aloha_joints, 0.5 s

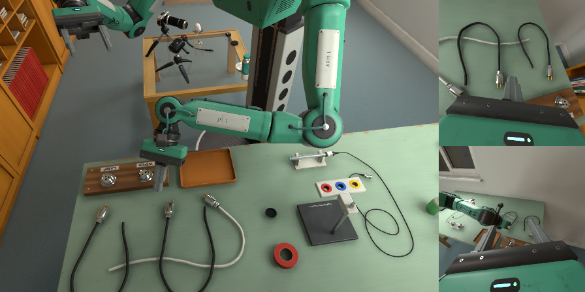R joints 39 21 -26 107 -100 68 -38, 609 -14 366, 23 92 -33, 97 -19 13, 73. L joints 36 34 -54 101 8 -88 85, 647 252 92, 56 32 -76, 57 -82 7, 0. Torso joints 695. Camera 796 665 731, -43 -49 -76, -74 67 0
[0.627, 0.593, -0.944, 1.764, 0.142, -1.540, 1.484, 0.00, 0.680, 0.359, -0.452, 1.860, -1.751, 1.182, -0.663, 0.66, 0.695]

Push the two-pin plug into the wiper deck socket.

[0.634, 0.585, -0.893, 1.727, 0.254, -1.577, 1.462, 0.38, 0.680, 0.360, -0.451, 1.860, -1.751, 1.182, -0.664, 0.66, 0.695]
